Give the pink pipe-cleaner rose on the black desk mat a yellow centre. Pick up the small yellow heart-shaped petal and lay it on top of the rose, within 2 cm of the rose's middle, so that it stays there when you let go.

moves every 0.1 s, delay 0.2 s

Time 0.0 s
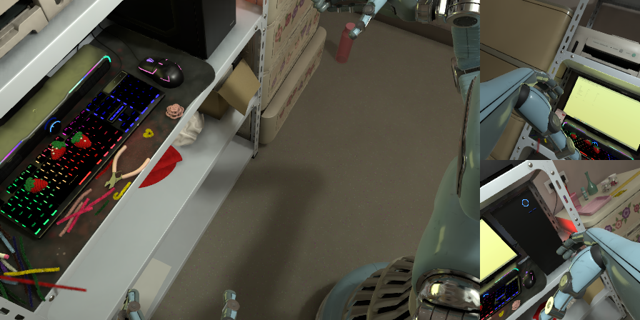C560 R549653429420539454455512589108t516523626i525655627m507655627r489656622l472656603e641695429 L480645281476533591593534512108t516477626i525345627m507345627r489344622l472344603e564694201

hold
Ri499500500m500498500
Ri497500500m499478502r500488503l500497502
Ri494500500m498444491r499453501l502470515
Ri493500500m500427472r500421478l507429508
Ri494500500m502439455r501424450l509412473
Rr501455452l505439449
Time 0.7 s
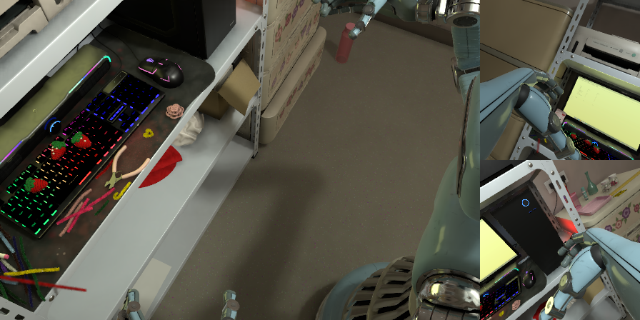C560 R549653429420539454455512588096t516523626i521655627m505616625r488626626l473639613e641695429 L480645281476533591593534512108t516477626i525345627m507345627r489344622l472344603e564694201

Rr502486471l502475457
Rm500497494r501498495l501496481
Rr501499497l502500496
Rl502500497
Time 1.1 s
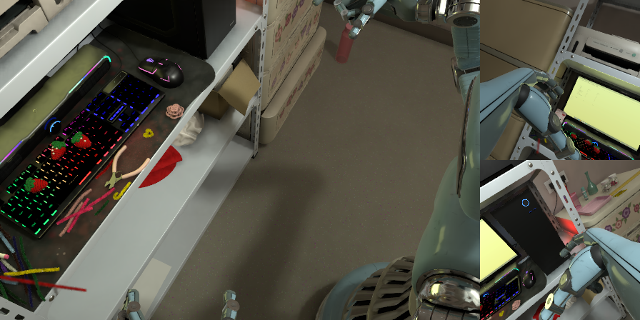C560 R549653429420539454455512588073t516523627i516655627m507570584r490564574l479561570e641694429 L480645281476533591593534512108t516477626i525345627m507345627r489344622l472344603e564694201

Rt500501500i500498500r500499497l501500494
R497501499503499500500t500508501i500488500
R493502497507496500500t500510502i500488500
R489504495510494501500t500511500i500488500
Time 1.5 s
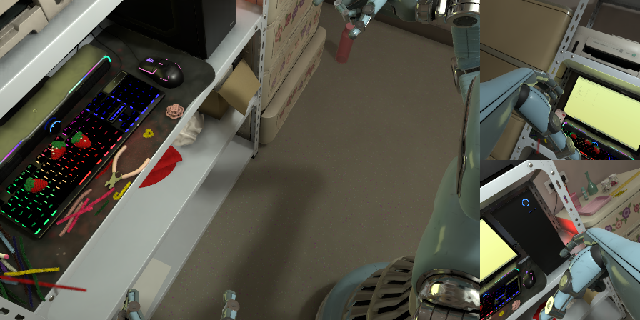C560 R549653429420539454455512588071t516524626i516654627m507569582r491563572l479560565e641694429 L480645281476533591593534512108t516477626i525345627m507345627r489344622l472344603e564694201

R485505494514493501500t500512500i500488500
R482506493516492501500t500511500i500488500
R480506492516491502500t500507500i500488500
R479507491516491502500i500488500
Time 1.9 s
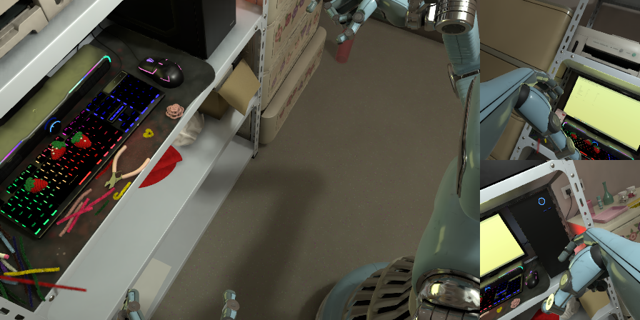C560 R543655427424547455446496584049t516538627i516637627m507569582r490563572l479560563e641697428 L480645281476533591593534512108t516477626i525345627m507345627r489344622l472344603e564694201

R478507490516492501500t500504498i500488500
R478507490516492501500t500508500i500488500
R478507490515491502500t500512500i500489500
R478507490515491502500t500512500i500495500
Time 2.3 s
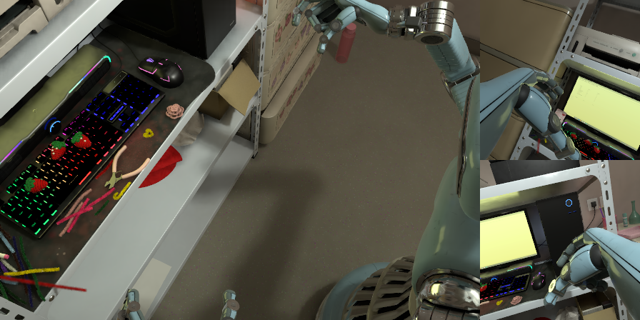C560 R534658422429557458436475573035t516543628i516622627m507569582r490563572l479560563e638701427 L480645281476533591593534512108t516477626i525345627m507345627r489344622l472344603e564694201

R478506490516492501500t500512499i500496500
R479506490516492501500t499512499
R479507490516492502500t499500500
R478507490516491502500t499500500i500496500m500499497r500500497l501501498
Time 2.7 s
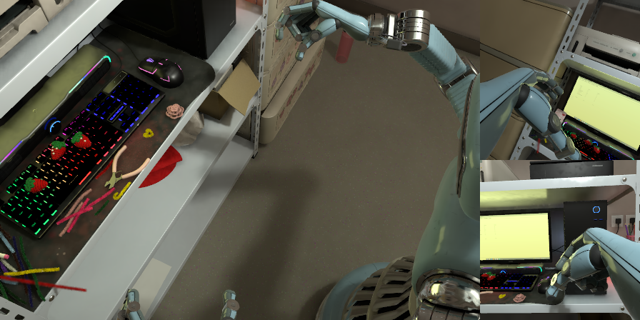C560 R524662418434565464428458555018t517557628i516614627m507570582r490563572l479560563e635702428 L480645281476533591593534512108t516477626i525345627m507345627r489344622l472344603e564694201

R478506490516491501500t499505499i500499500m500499500r500501500l501500500
R479506489516492501500t499505499
R479506489516492502500t499505499r500500501
R478507490516491502500t499500500m500499500
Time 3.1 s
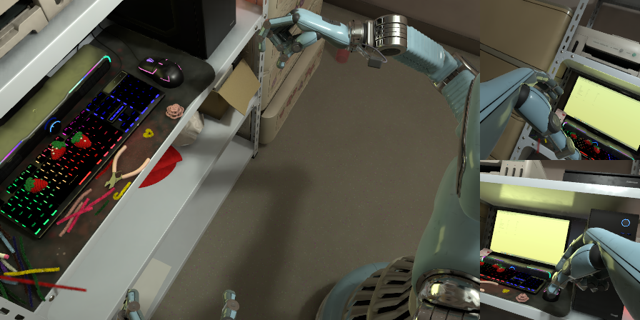C560 R515665414437572472423445533013t517561627i516611627m507570582r491563571l479561562e632700429 L480645281476533591593534512108t516477626i525345627m507345627r489344622l472344603e564694201

R478507490516491501500t499501500i500498500m500499497r500500498l501500498
R479507489515492501500t499503500i500501500m500499500r499500500l501500500
R479507489515492501500i500501500r500500501
R478507490516491501500r500500501
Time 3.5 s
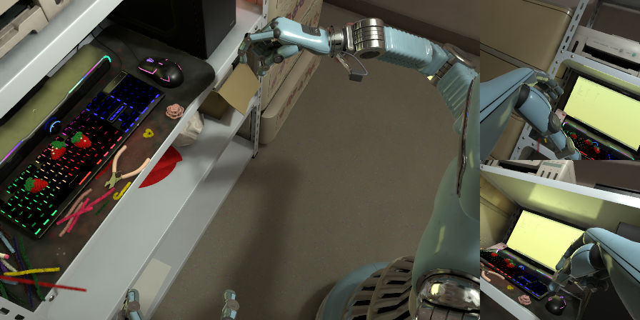C560 R505669409438577482421439508011t517563627i516611627m506569581r491563571l480560562e627695432 L480645281476533591593534512108t516477626i525345627m507345627r489344622l472344603e564694201

R478507490516491501500
R479507490516492502500
R479508490516492502500
R479508490516491501500
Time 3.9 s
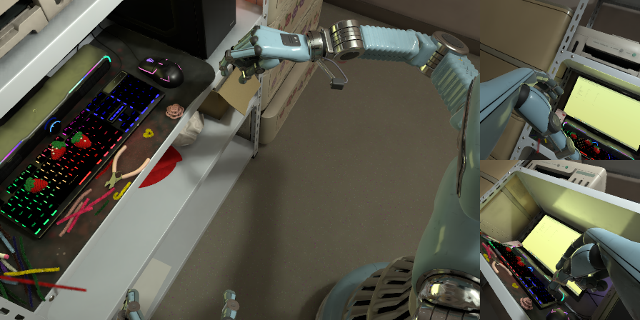C560 R495672405439579493423438483009t517565627i516612627m506569581r491563572l480560563e620688435 L480645281476533591593534512108t516477626i525345627m507345627r489344622l472344603e564694201

R479508491516491501500
R479508491516492501500
R479508491515492501500
R479508491515491501500
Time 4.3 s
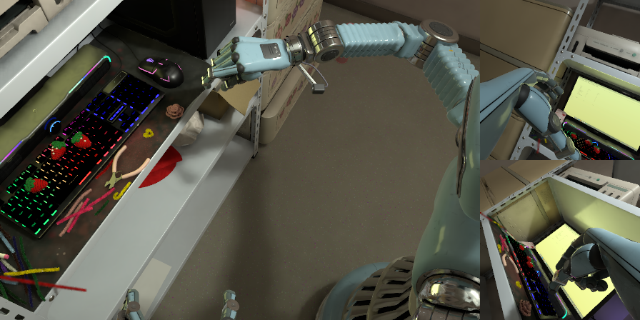C560 R487676401437578503428443461009t517565627i516612627m506569581r491563572l480560563e611681437 L480645281476533591593534512108t516477626i525345627m507345627r489344622l472344603e564694201

R479509491516491501500
R479510491516492501500
R480510491516492501500
R480511492516491501500
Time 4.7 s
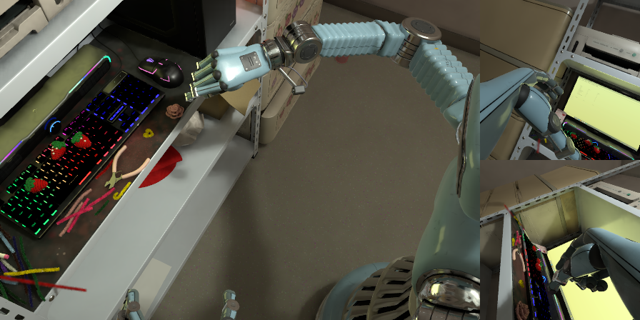C560 R476680397434574514436456437009t517565627i516612627m506569581r491563572l480560563e600678436 L480645281476533591593534512108t516477626i525345627m507345627r489344622l472344603e564694201

R480512493516491501500
R481512494516492501500
R482512494516492502500
R484511496516492502500
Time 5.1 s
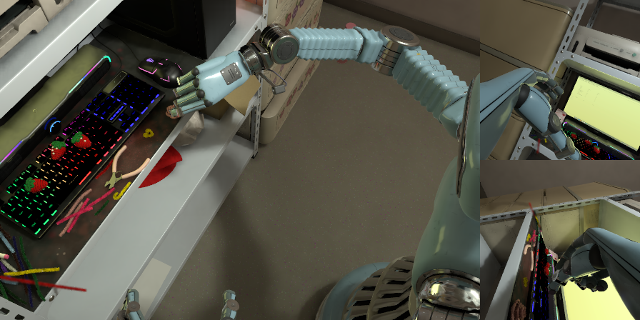C560 R468685394431569522445471422009t517565627i516612627m506569581r491563572l480560563e588680432 L480645281476533591593534512108t516477626i525345627m507345627r489344622l472344603e564694201

R487511498516492501500t500501499
R491508498514493501500
R495506499511495501500
R498503500507497500500
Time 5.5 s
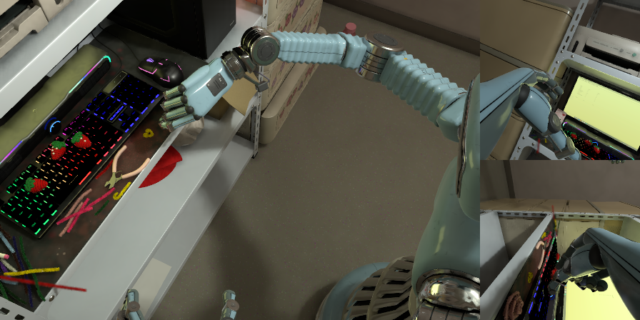C560 R460690393426560529458492410010t517565627i516612627m506569581r491563572l480560563e579681427 L480645281476533591593534512108t516477626i525345627m507345627r489344622l472344603e564694201

hold
R500499500t500499500
R500500500
Rt500501500i500499500
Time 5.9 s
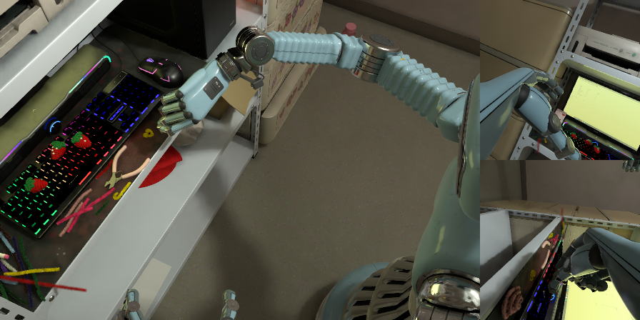C560 R459691392424557531462500408008t517566626i516612627m506569581r491563572l480560563e576680426 L480645281476533591593534512108t516477626i525345627m507345627r489344622l472344603e564694201

R497501500500500501500t499504501i500495500
R491503499501500502500t499505500
R486506499501500503500
R484507498501500504500t499502501i500499500m500500499r499500499l500501499
R484508498502500504500m500500497r499500497l500501498
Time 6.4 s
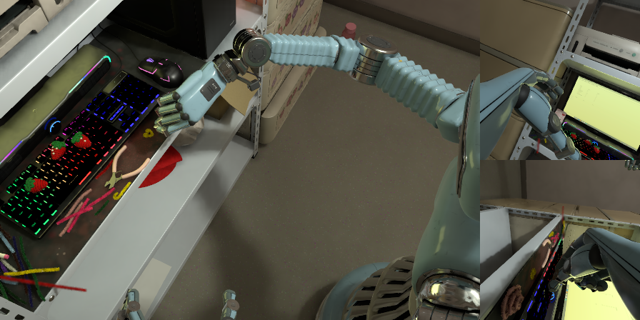C560 R456692392423556532462500408003t517569627i516609627m506569582r491563572l480560563e575681425 L480645281476533591593534512108t516477626i525345627m507345627r489344622l472344603e564694201

R484510498502500504500t500501500i500499500m499500500r499500500l501500500
R485511499502500504500i500498500m500501498r500500499l501500499
R489513499502501504500m500501497r500500498l501500498
R493513499502501504500m501500496
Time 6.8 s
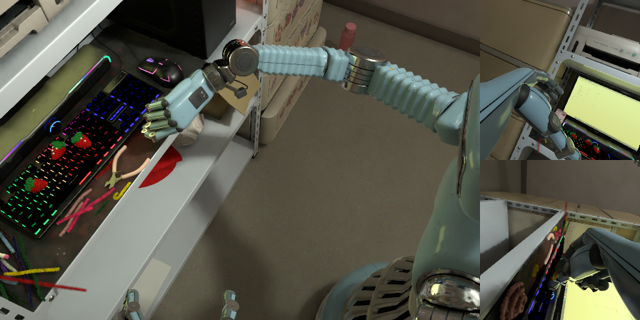C560 R448696391420551532462500407001t518571628i516608627m506568581r490563570l479561562e569684420 L480645281476533591593534512108t516477626i525345627m507345627r489344622l472344603e564694201

R497513500502500505500i500497500r500500497l501500498 L501499500
R499511500502500504500t499502499i500499500m500501502r500500503l501500502
R500508500501500503500t498499500m500501502r500500503
R500506499
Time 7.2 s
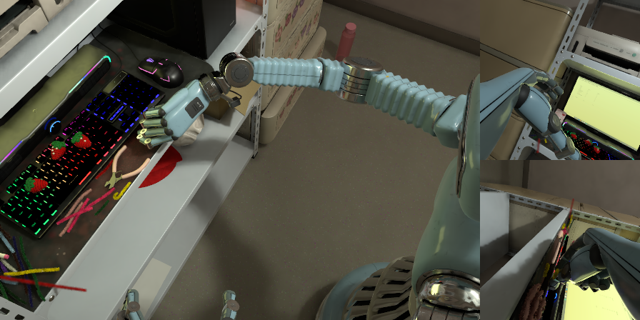C560 R445702391417544534462500408000t518572627i516607627m506568579r491563568l479561559e568689417 L480645281476533591593534512108t516477626i525345627m507345627r489344622l472344603e564694201

R500504500m501501501l501500501
R501503500t499503499l501500501
R501503500t499502499
R500505500t499501499
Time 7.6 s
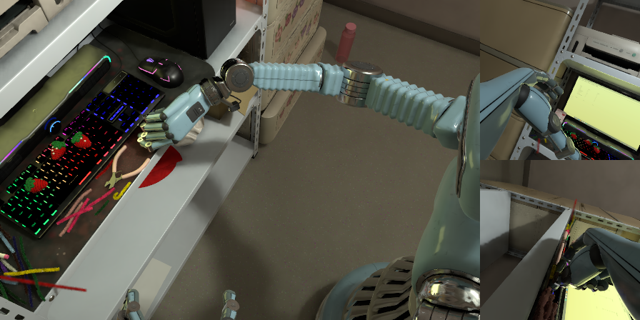C560 R445704391416543535462500408000t517571627i516607627m507569581r491563571l479561562e569692416 L480645281476533591593534512108t516477626i525345627m507345627r489344622l472344603e564694201

R500507500
R501507500t500498500
Rt500497500
Rt500496500
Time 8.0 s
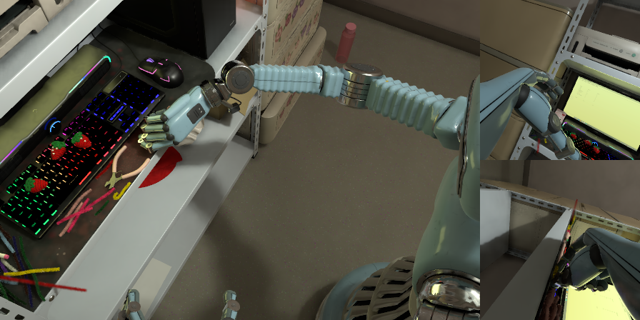C560 R445705391416542535462500408000t516573626i516607627m507569581r491563571l479561563e569693416 L481645281476533591593534512108t516477626i525345627m507345627r489344622l472344603e564694201

hold
Rt500499500
hold
Rt500501501i500498500
Rt501503500i501497500l501500500
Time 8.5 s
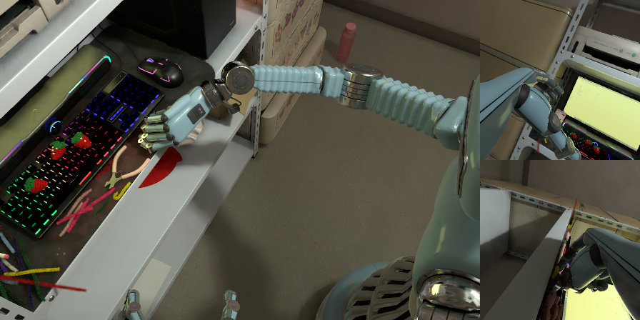C560 R445706391416542535462499408001t516570626i516607627m507569581r491563571l479561563e569693416 L481645281476533591593534512108t516477626i525345627m507345627r489344622l472344603e564694201

Rm500500498r500500498l501500498
R500505500t501504500i501496500m500499496r500500497l501500497
R500503500r500500497
R500501501m500499497r500500497l501500498
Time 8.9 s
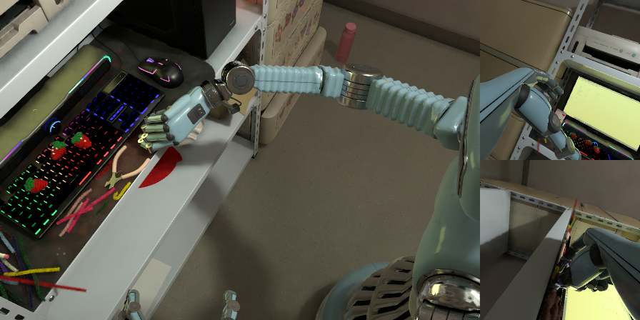C560 R445705391416542535462499408000t516572626i516607627m507569580r491563570l479561562e569693416 L481645281476533591593534512108t516477626i525345627m507345627r489344622l472344603e564694201

R501498501
R501496501
R500493500
R500490500t500503499i500498500
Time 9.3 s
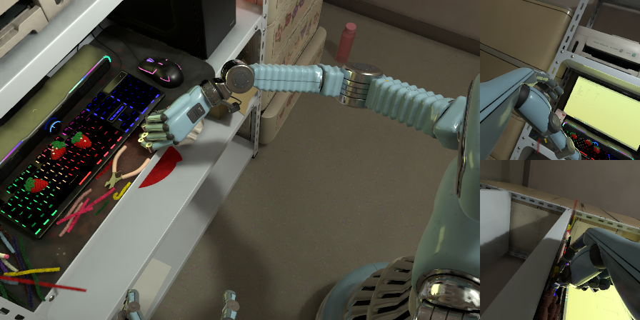C560 R445705391416543535462500408000t517573627i517605628m507569578r491562567l479561559e569693416 L480645281476533591593534512108t516477626i525345627m507345627r489344622l472344603e564694201

R500488500e500491504
R500488500l500500499e500490504
R501489500
R501492500
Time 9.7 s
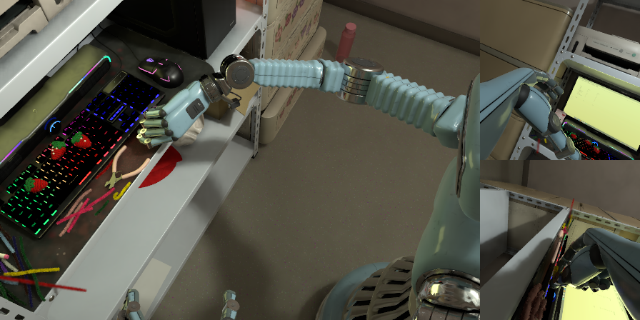C560 R445701391416543535462500408000t517574626i517605628m507569578r491562567l479561559e569690417 L480645281476533591593534512108t516477626i525345627m507345627r489344622l472344603e564694201

Rl501500500
hold
hold
R504498504
R508497508
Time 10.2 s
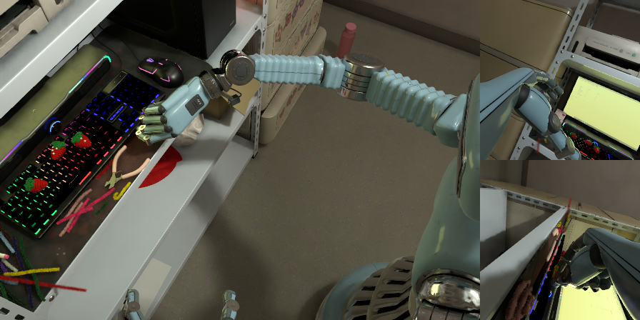C560 R445698391416543535462500408000t517574626i517605628m507569578r491562567l479561558e568688418 L480645281476533591593534512108t516477626i525345627m507345627r489344622l472344603e564694201

R511496512
R514497516
R518499520
R520500522
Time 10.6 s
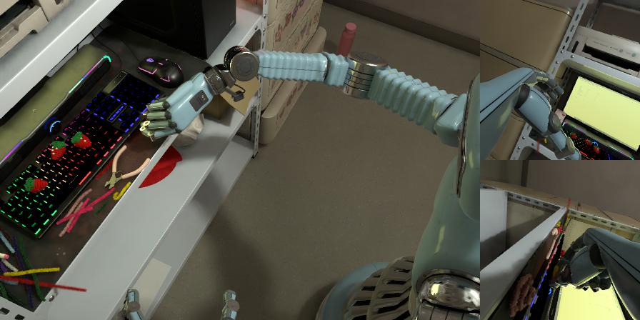C560 R448697394416543535462500408000t517574626i517605628m507569578r491562567l479561558e571688420 L480645281476533591593534512108t516477626i525345627m507345627r489344622l472344603e564694201

R519501520
R516502517
R511506512
R506509508
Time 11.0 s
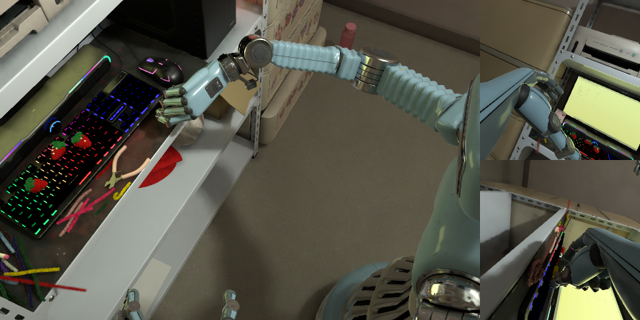C560 R456697403416542535462500408000t517574626i517605628m507569578r491562567l479561558e579689425 L480645281476533591593534512108t516477626i525345627m507345627r489344622l472344603e564694201

R502508504
R501504501
hold
R500500500
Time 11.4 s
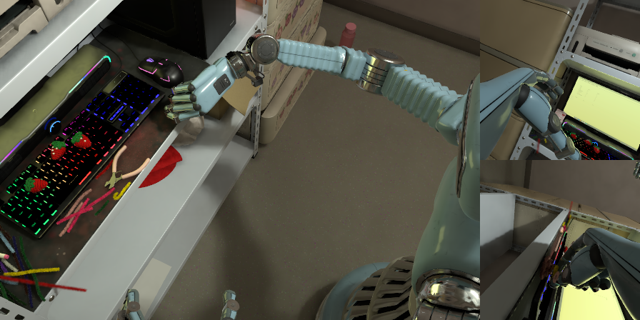C560 R459700407416543534462500408000t517574626i517605628m507569578r491562567l479561558e582692426 L480645281476533591593534512108t516477626i525345627m507345627r489344622l472344603e564694201

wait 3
Rt499500500m500499500r499501501l501500501
Rt500498500i500501500m500499502r499500503l501500502
Rt499497500i499502500m500500504l500500502
Rt500497500i500502500m500500502r500500503l500500502
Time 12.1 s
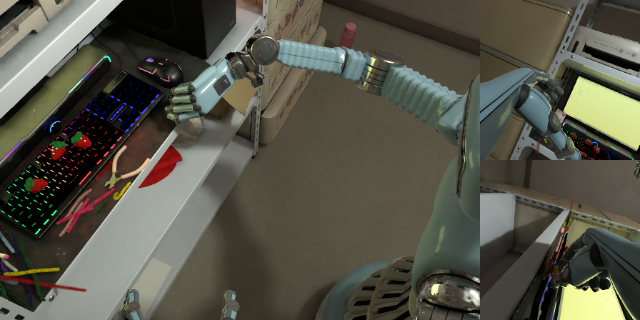C560 R459700407416543535462500408000t517574627i517605628m507569578r491563567l479561559e582692426 L480645281476533591593534512108t516477626i525345627m507345627r489344622l472344603e564694201

Rm500500502r500501502l501500502
Rt500499500
Rt500501500l501500501
R501499500m500500501
Rt499500500
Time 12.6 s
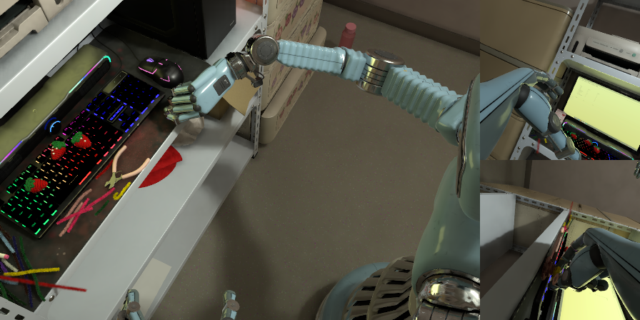C560 R459700407416543534462500408001t517571627i517607628m507569581r491563571l479561562e582692426 L480645281476533591593534512108t516477626i525345627m507345627r489344622l472344603e564694201

R501498500
R500497500
R500497500
hold
hold
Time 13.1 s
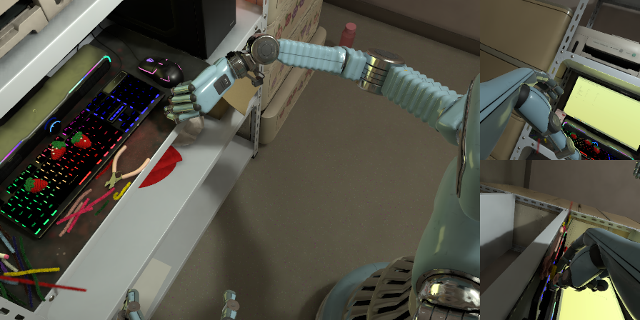C560 R459700407416543535462500408001t516570627i517607628m507569581r491563571l479561562e582691426 L480645281476533591593534512108t516477626i525345627m507345627r489344622l472344603e564694201

R500495501
R501490501t500500501i499504499e500492503
R502485500500500499500t500486502i500513500e501488505
R505483498499500498500t500486501i500512500e501487505
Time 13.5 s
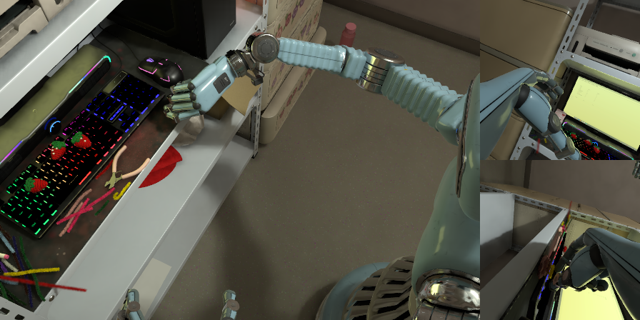C560 R459698407416543535462500408002t516570627i517607628m507569581r491563571l479561562e582691426 L480645281476533591593534512108t516477626i525345627m507345627r489344622l472344603e564694201

R511480498498500496500t500492500
R518477498498500495500t500494500
R526477497498500495500t500497499
R531478496498500495500t501506498
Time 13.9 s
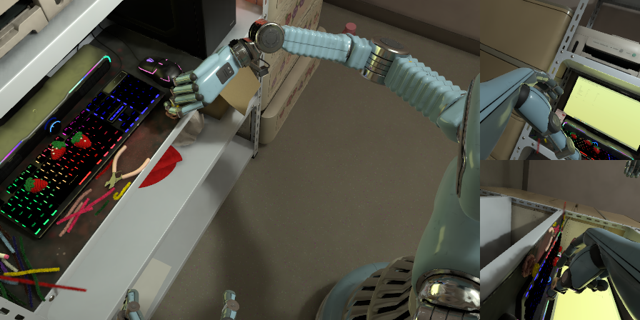C560 R463690407418547534462500408021t515556630i516619628m507569582r491563571l479561562e583685428 L480645281476533591593534512108t516477626i525345627m507345627r489344622l472344603e564694201

R531481497497500495500t500505499
R528485497497499495500t500504499
R522490498498499496500
R517492498499500497500e512489505
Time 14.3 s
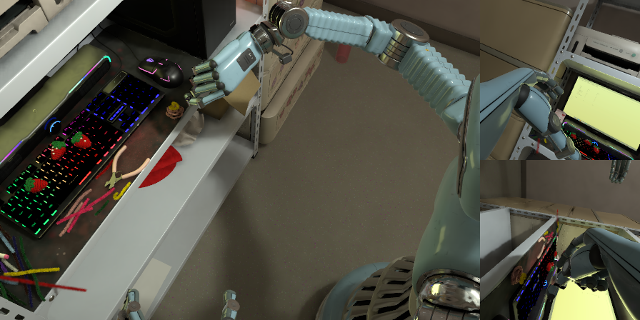C560 R476682406422554533461500408021t517558628i516620628m507570582r491563571l479561562e592678434 L480645281476533591593534512108t516477626i525345627m507345627r489344622l472344603e564694201

R509496499499500498500e507492503
hold
R500500500
hold
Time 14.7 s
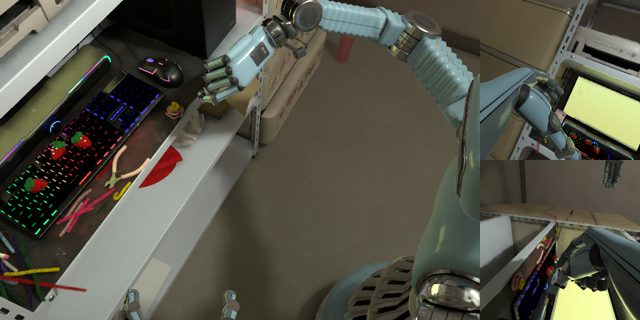C560 R482679405424557532461500408021t517557628i516620628m507570582r491563571l479561562e598674436 L480645281476533591593534512108t516477626i525345627m507345627r489344622l472344603e564695201

hold
hold
hold
hold
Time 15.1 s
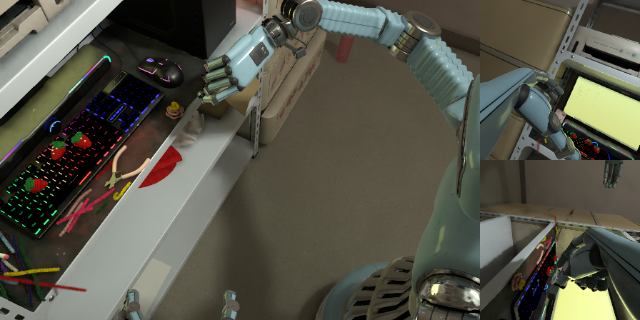C560 R482679405424557531462500408021t517557628i516620628m507570582r491563571l479561562e598674436 L480645281476533591593534512108t516477626i525345627m507345627r489344622l472344603e564694201

hold
hold
hold
hold
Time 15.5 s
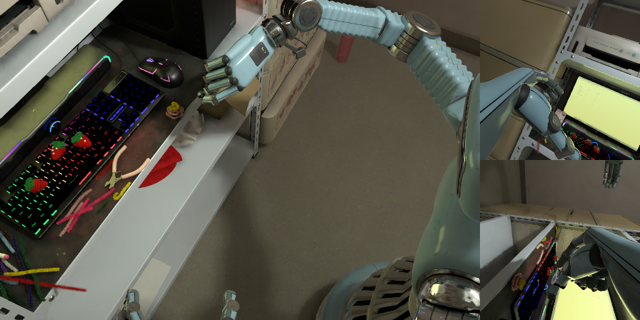C560 R482679405424557531462500408021t517557628i516620628m507570582r491563571l479561562e598674436 L480645281476533591593534512108t516477626i525345627m507345627r489344622l472344603e564694201

done
